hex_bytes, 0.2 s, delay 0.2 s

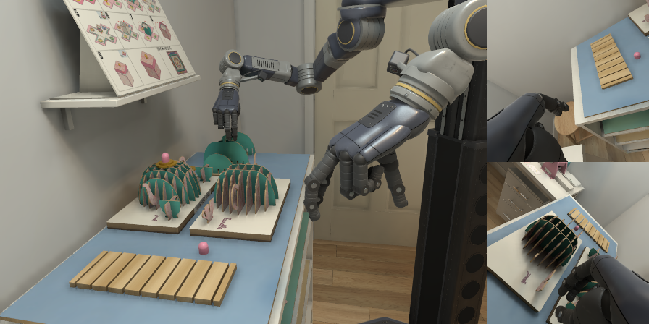R -49 276 1084, -4 100 0, -12 -1 -99, 12, tips 15 33 125, 23 60 125, 6 61 126, -10 41 66, -22 39 60. L 137 213 436, 0 100 1, 100 0 10, 96, tips 15 12 123, 24 -105 125, 6 -106 126, -10 -40 66, -21 -39 60. Base. Camera 436, -2 32 95, 100 6 0

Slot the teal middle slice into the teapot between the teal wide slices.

72D5F37FD7FB818833DED800800800800800800800800800800800800800800800800800800800800800000800800800800800800800800800800800800800800800800800800
